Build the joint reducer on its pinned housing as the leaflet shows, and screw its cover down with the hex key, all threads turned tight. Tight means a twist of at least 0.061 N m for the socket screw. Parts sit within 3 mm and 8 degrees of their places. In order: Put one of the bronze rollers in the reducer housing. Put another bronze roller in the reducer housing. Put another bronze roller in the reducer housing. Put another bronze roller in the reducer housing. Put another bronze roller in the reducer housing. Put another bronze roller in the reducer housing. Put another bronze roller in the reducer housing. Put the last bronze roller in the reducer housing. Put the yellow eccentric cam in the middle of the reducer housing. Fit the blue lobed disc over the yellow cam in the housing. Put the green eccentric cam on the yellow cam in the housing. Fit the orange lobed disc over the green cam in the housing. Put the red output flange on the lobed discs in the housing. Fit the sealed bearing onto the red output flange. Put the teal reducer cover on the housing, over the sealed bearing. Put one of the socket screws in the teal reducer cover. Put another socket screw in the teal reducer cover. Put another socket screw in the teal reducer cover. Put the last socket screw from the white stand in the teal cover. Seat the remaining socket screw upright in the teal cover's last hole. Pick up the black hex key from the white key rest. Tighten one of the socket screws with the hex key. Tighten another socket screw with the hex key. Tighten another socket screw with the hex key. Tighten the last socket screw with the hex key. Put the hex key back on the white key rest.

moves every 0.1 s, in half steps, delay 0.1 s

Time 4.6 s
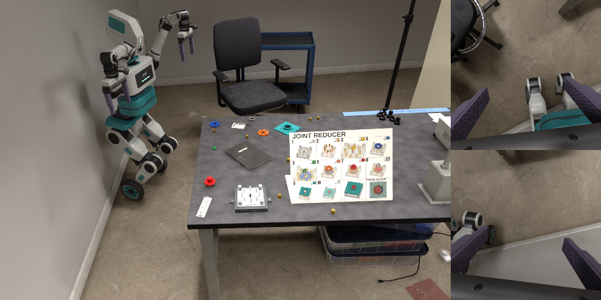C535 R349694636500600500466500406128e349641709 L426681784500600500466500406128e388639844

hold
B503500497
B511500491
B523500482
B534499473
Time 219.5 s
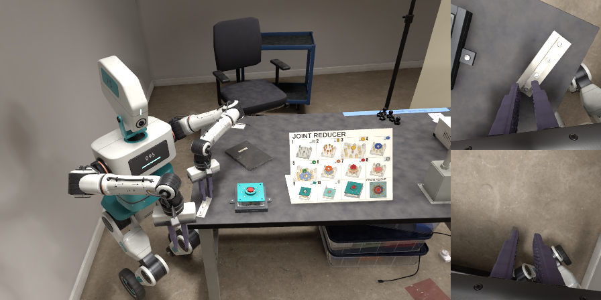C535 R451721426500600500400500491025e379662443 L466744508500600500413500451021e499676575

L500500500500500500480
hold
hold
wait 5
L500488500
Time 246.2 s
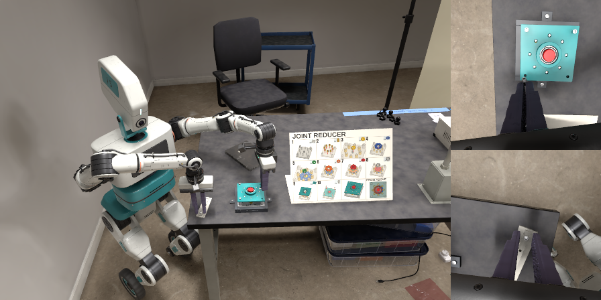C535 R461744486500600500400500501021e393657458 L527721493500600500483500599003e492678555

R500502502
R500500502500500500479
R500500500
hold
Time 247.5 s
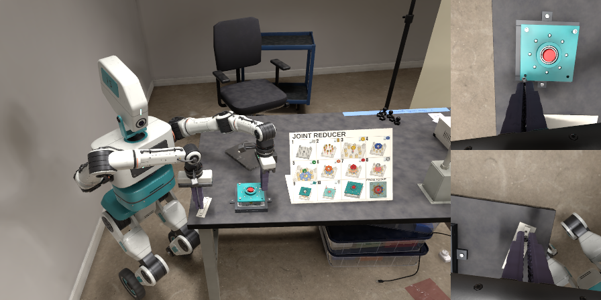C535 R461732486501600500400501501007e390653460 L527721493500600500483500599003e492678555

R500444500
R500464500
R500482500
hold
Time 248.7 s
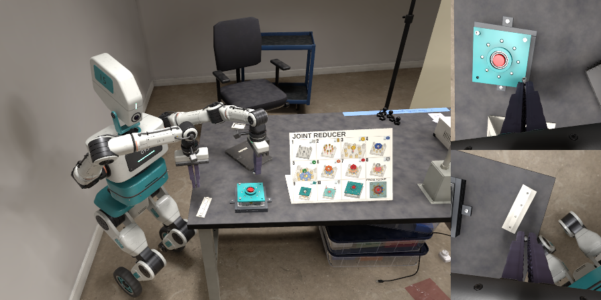C535 R456723508500600500401500488007e389651474 L521721524500600499470501596003e479678581

R502502494 L501502492 B499500509
B505500515
L502502502 B507500529
R502500502 B508500543
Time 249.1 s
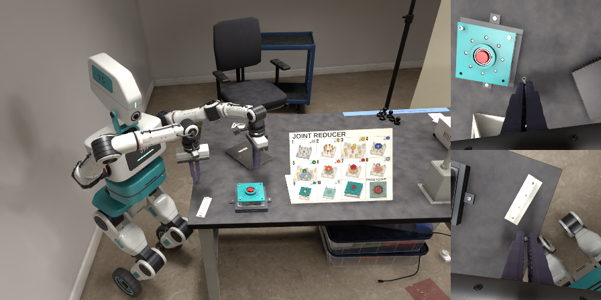C535 R460723511500600501402500483007e394651474 L524721531500600500465500594003e478678585

R502500502 L500500504 B509501553
B510501561
R500500502 L500500502 B511501568
B512501572
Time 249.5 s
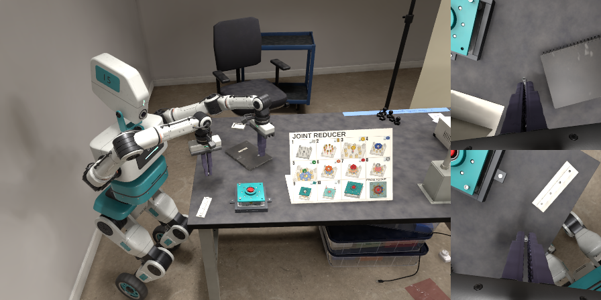C535 R472723528500600500406500465007e415651479 L531721559500600500448500586003e476678604

B513501573
B512501572
B511500569
B511500563
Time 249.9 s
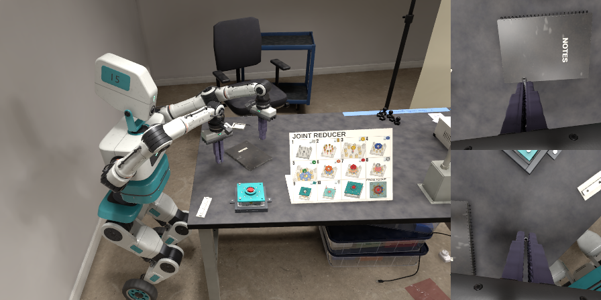C535 R483723550500600500417500445007e437651490 L533721593500600499431500572003e470678625

B510500555
B508501545
B505501533
L500500498502500500500 B503500521
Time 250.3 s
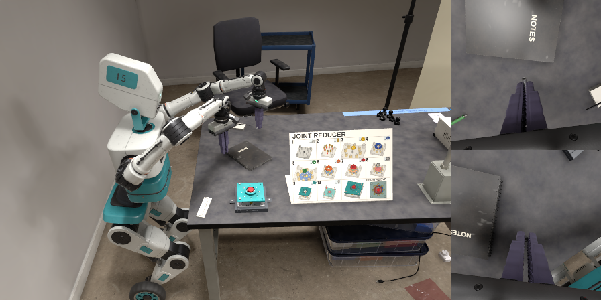C535 R487723565500600500425500433007e450651499 L531721615500600499421500561003e463678638

R500500498 L500500496
R500500496
L500500498
hold
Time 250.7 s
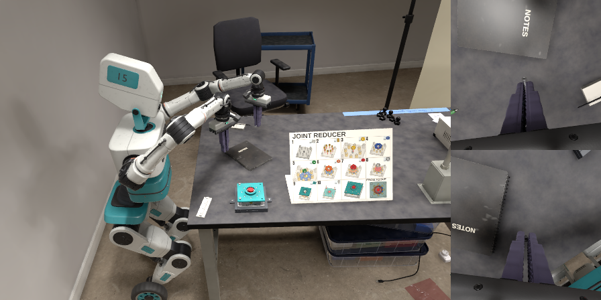C535 R487723566500600501426500432007e451651499 L530721617500600500420500560003e462678638

hold
R511500485
R524502468
R542502443
R559502422500498500500
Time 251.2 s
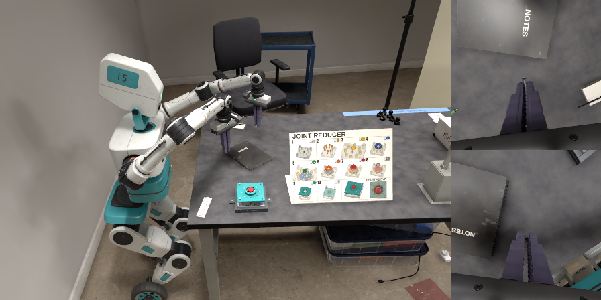C535 R491724561500600501426500432007e453653495 L530721617500600500420500560003e462678638

R568504409e509518453
R571504403498498500500e507518459
R573502403e510522465
R573504403e512526469
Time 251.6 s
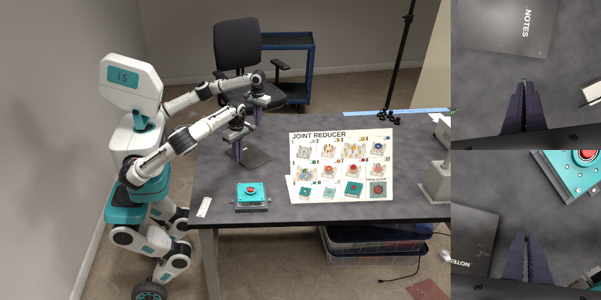C535 R506724541499600501427500431007e455658485 L530721617500600500420500560003e462678638

R572506405498498498500e512528475
R568508409e513528483
R555516428e513526491
R539524449e512522493
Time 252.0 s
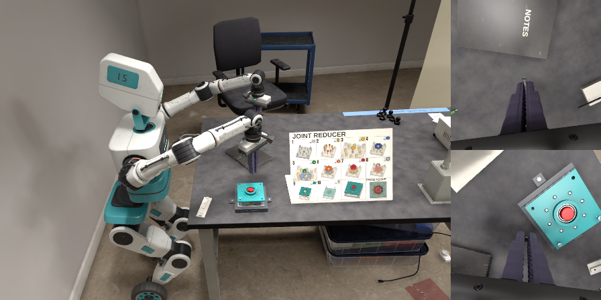C535 R521726520499600500428500431007e458664481 L530721617500600500420500560003e462678638

R520524475
R507518491
R502510498
hold
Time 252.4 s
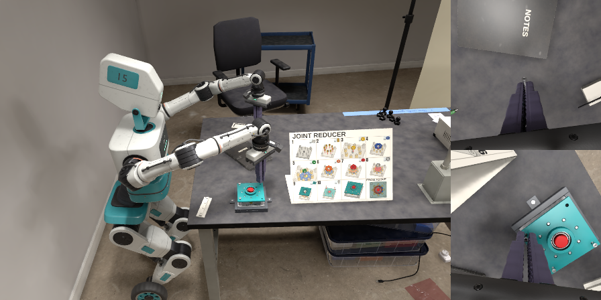C535 R525730515500600500428500430007e459667480 L530721617500600500420500560003e462678638

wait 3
R500500502
R500502502
R498506500500498500500
R498508500
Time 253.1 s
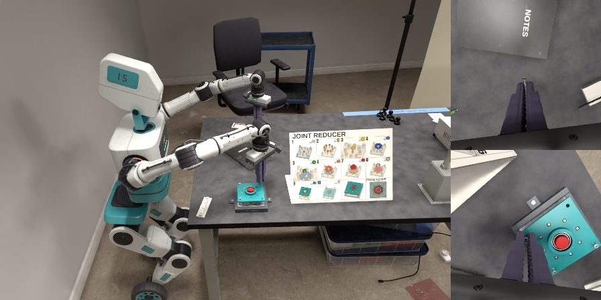C535 R525731515500600500428500430007e459667479 L530721617500600500420500560003e462678638

R500508500
R500510500
R500510500
R500508500
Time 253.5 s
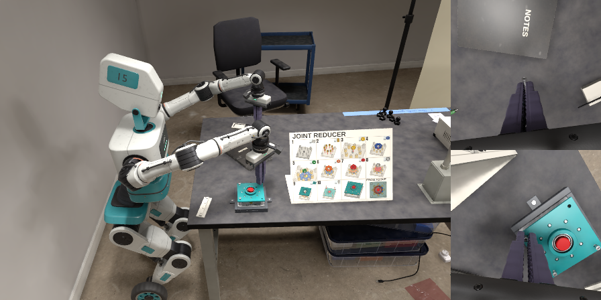C535 R525733516500600500429500430007e459668479 L530721617500600500420500560003e462678638

R500504500500500500510
R500500500500500500507
R500500502
hold
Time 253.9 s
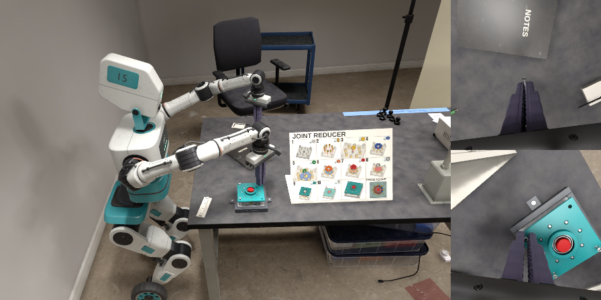C535 R525734515500600500429500430007e460668479 L530721617500600500420500560003e462678638

hold
hold
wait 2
R500488498 L493498492496500504500
R500472498 L485496481489500509500
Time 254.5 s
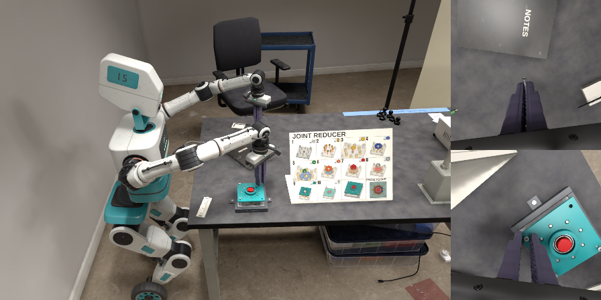C535 R525733515500600500429500430014e459668479 L530721616499600499420499560003e463678637

R500448500 L472496466481498513500
R500428502e494476522 L461494457473498518500
R500418502e492474531 L452490449469498522500
R500414500e496480536 L450488443466498526500
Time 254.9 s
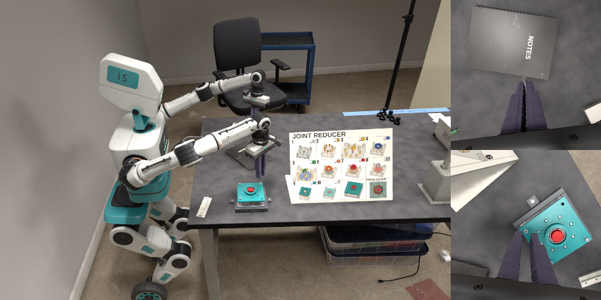C535 R525718516500600500429500430014e458663483 L522719607486597481419501559003e463680639

R500412500e499484544 L450488439466498526500
R500418500e502486552 L452488443468498524500
R498440502e503494546 L465490460475498518500
R498464502e502500534 L478494473483498513500e499510512
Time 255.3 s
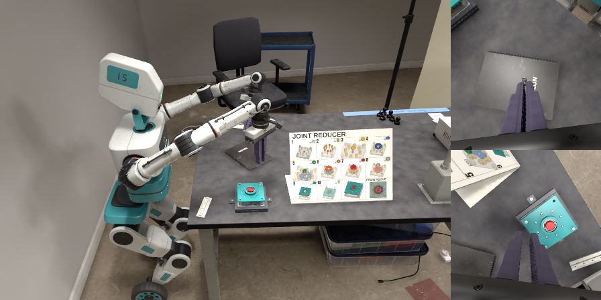C535 R525701516500600500429500430014e458660493 L512717595471587459419500558003e464684642

R500476502e504502530 L485496479487500509500
R498478502500498500500e506502532 L485494481489500509500
R496482500500500504500e501506542 L485494483489498509500
R496478502500500502500e502502552 L483494481489498509500
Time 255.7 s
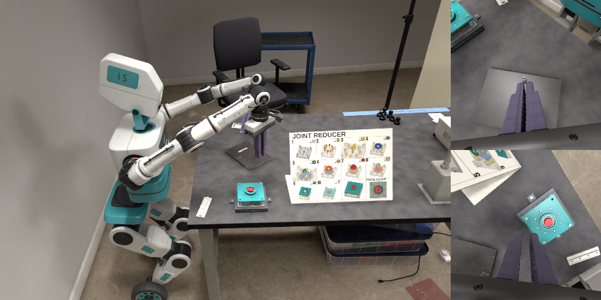C535 R524696516499600500429499430014e459661501 L508715591466580451418500557003e464686644

R488468527500492498500e486484531 L474492470481500513500
R467466550500484498506e472462502 L461488453471498520500
R450480564500486500500e462452475 L456484449467498522500
R441494570500490500500e463458458 L461484455469498520500
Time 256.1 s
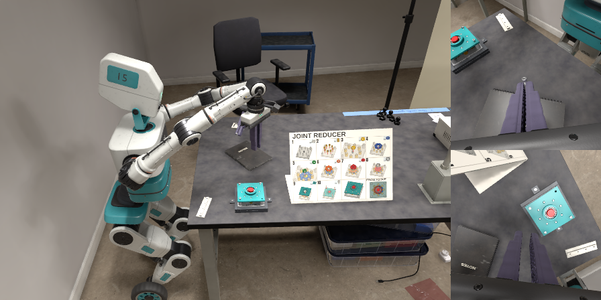C535 R518690525500600500435500424020e454654502 L501713582457564437418500557003e463693649

R435498575500490498500e466464466 L463484456471498520500
R426496583500492500500 L459482451467498522500
R416496592500492500500 L456480449465498522500
R417500598502492500500 L459482453467498522500
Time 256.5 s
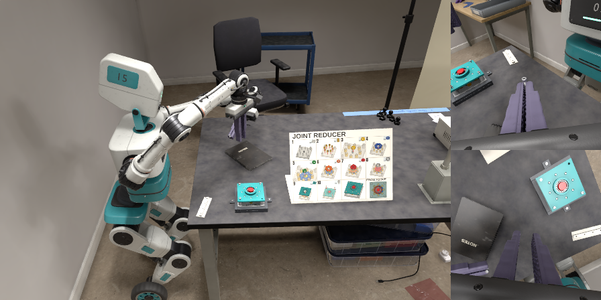C535 R501689544501600499440500420020e446646499 L492709571449540424417500555003e462705654

R422504596502492502500e474478526 L465482458471498520500e491564511
R436512583502492502500e480484529 L476488470479498513500e492556503
R452518563502492502500e489492521 L485494483487498509500e494536500
R472520536e501500508 L493498492
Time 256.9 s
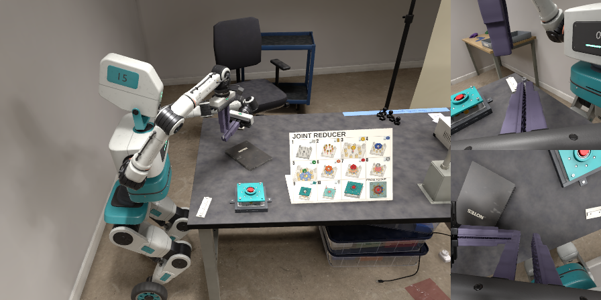C535 R487692562501600500445500416020e442643504 L486706564447521418416500554003e460716656

R489516515e508506497 L500500498498500500500
R498508504
hold
R500500500
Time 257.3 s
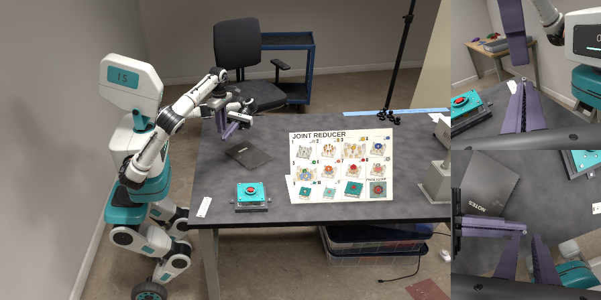C535 R485694564500600500446500416020e443643504 L486706564447520418416500554003e460716656

hold
R500502500500500500497
R500508500
R500516502
R502524502
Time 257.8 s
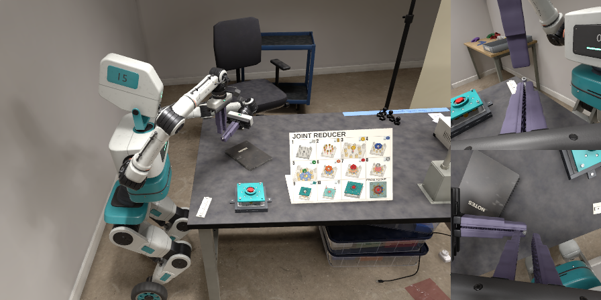C535 R485696564500600500446500416017e443644503 L486706564447520418416500554003e460716656

R502528500
R502526500
R500522500
R500514500
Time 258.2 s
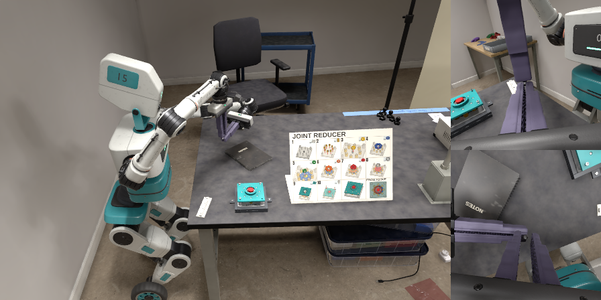C535 R486701564500600500446500416017e444645502 L486706564447521418416500554003e460716656

R500506500
R500502500
R500502500500500500483
hold
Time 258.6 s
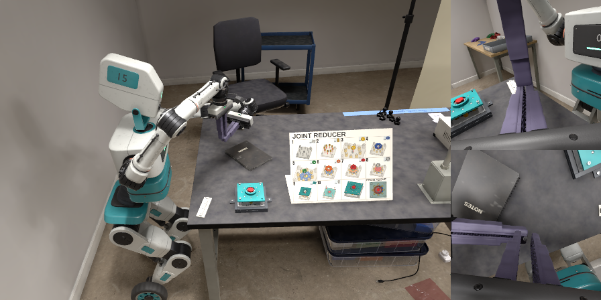C535 R486702564500600500446500416017e445645501 L486706564447521418416500554003e460716656

hold
hold
hold
hold
hold
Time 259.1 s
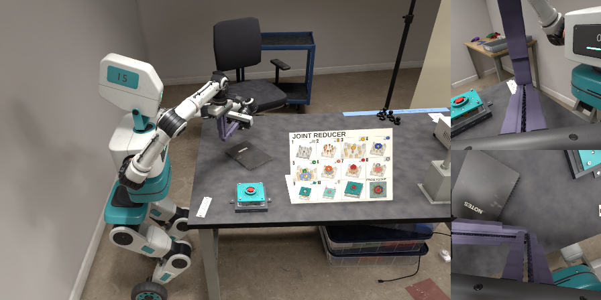C535 R486703564500600500446500416007e445645501 L486706564447521418416500554003e460716656

hold
L500500500500500500514
hold
hold
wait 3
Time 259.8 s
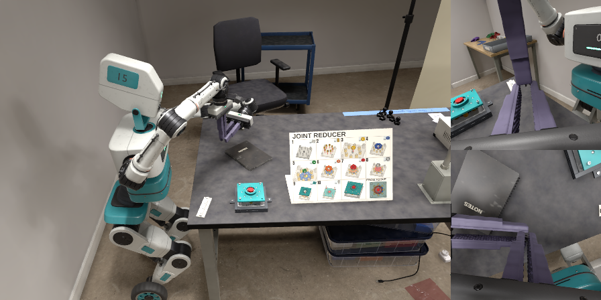C535 R486703564500600500446500416006e445645501 L486706564447521418416500554017e460716656

hold
hold
R500492500 L505498510
R500482500 L511494519e502502496
R500472502 L520490531e503506490
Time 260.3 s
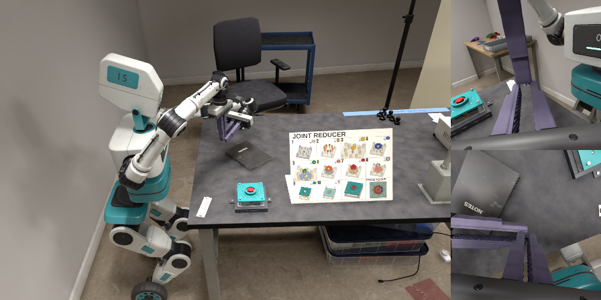C535 R486701564500600500446500416006e444645502 L486706565447521418416500554017e460716656

R498466502 L525492536e503498492
R498470500 L520494533
R500478500 L514494523
R502488500 L507496510
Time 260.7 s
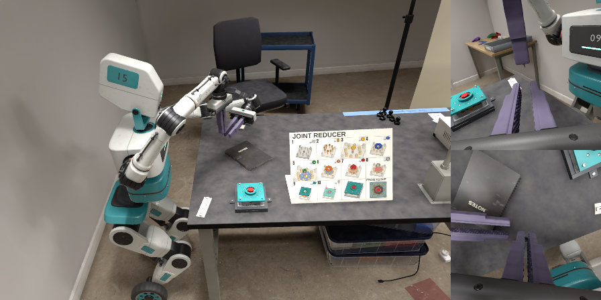C535 R485695564500600500446500416006e443644504 L491704572447521418416500554017e461715654

hold
L500500500
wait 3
L502502500
hold
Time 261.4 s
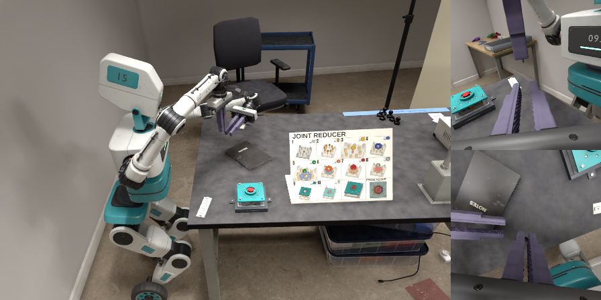C535 R486694564500600500446500416006e443644504 L492704573447521418416500554017e461715654

hold
hold
R507506485 L504502506504494500523
R516514469500498500500e500500478 L509506515508488497500
R530524446 L514510529514480493500
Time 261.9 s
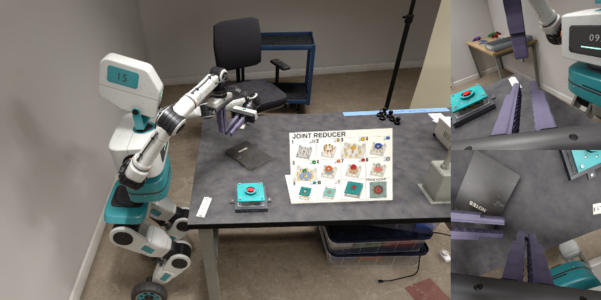C535 R487695562500600500446500416006e443644501 L492705574450523416414499551017e460715657

R541530425 L519514543519472491500
R548538410500498500500 L526516550523466490500
R552540404e512520439 L526518552526464492500
R553542402498498500500e510522445 L526518554526464492500
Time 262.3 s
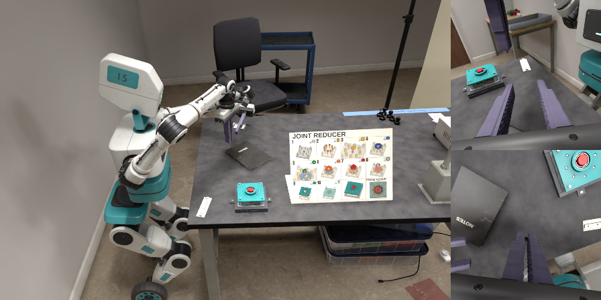C535 R496702545500600501447501415006e447648488 L497708584471539412405499531040e451712670

R553540402e510526447 L526518558528464494500
R555542402e511528451 L526518560530462496500
R555540402500498498500e511530455 L526518560528462498500
R553542402e511532459 L527518564528462502500
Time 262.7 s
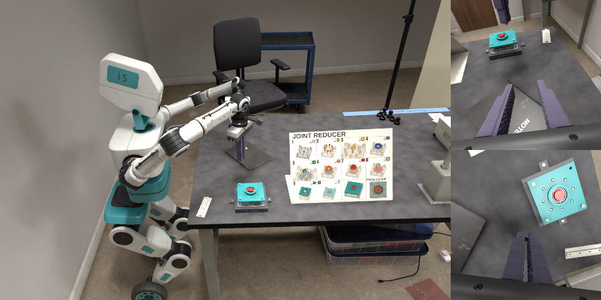C535 R509711523500600500448500414006e449655477 L503712597498558418400499502040e442706680

R553542402498498500500e514534467 L527520566530460504500
R552542406e516534475 L525518566530460506500
R548542414 L523518569531460508500
R537542433500498498500e514540477 L523518571531460510500
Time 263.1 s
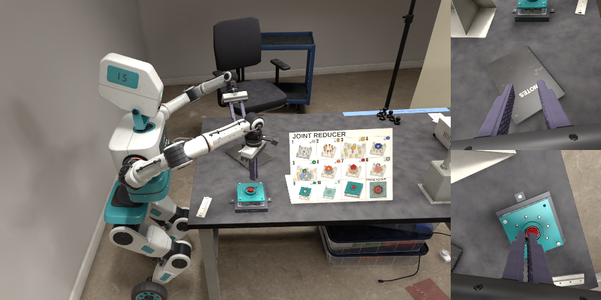C535 R520721502499600500449500414006e453663470 L508716611518575436404499471040e437701684

R525542454e512536477 L523518573529460512500e494472502
R514534475 L521518575527458516500
R506522494 L519518577527456518500
R500510500 L517518577527456520500
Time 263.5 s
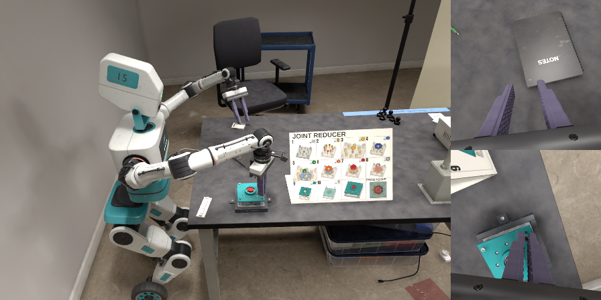C535 R525729493500600500450500413006e455668467 L513720628526588461419498442040e437695684

L515518575526456522500
L515518575524454526500
R500500502 L515516577522454529500
L513516573520456529500
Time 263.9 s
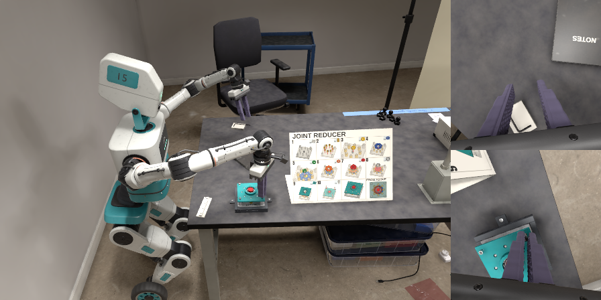C535 R525730493500600500450500413006e455668467 L517724645517598486444498417040e443691677

L511514565516460527500
L507510548511470519500
L504506530509482511500
L503502516504492506500
